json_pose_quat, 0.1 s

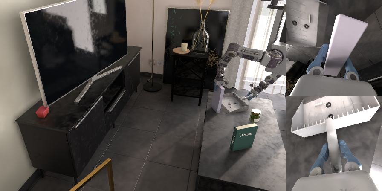R 193 -110 444, 45 59 -67, 79 -61 0, 21. L 391 173 604, -2 0 -100, 61 79 -1, 29. Base. Camera -217 1998 1648, 53 -67 -52, -79 -61 -1
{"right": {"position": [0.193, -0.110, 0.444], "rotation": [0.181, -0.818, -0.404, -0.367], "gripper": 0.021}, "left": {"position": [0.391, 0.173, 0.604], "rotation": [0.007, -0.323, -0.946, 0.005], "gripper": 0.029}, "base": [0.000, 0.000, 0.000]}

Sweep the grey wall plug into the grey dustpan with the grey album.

{"right": {"rotation": [0.180, -0.819, -0.404, -0.366], "gripper": 0.054}, "left": {"position": [0.390, 0.172, 0.601], "gripper": 0.054}}
